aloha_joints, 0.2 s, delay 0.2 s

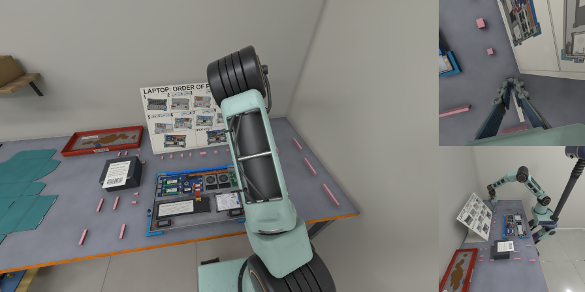R joints -15 43 -35 86 28 59 -118, 582 -86 827, 0 0 -100, 100 0 0, 11. Torso joints 243. Base. Camera 1 123 1384, 71 -10 -69, -14 -99 0
[-0.255, 0.758, -0.618, 1.508, 0.480, 1.028, -2.055, 0.08, 0.243, 0.000, 0.000, 0.000]

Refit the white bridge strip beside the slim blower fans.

[-0.255, 0.758, -0.618, 1.508, 0.480, 1.027, -2.055, 0.00, 0.243, 0.000, 0.000, 0.000]
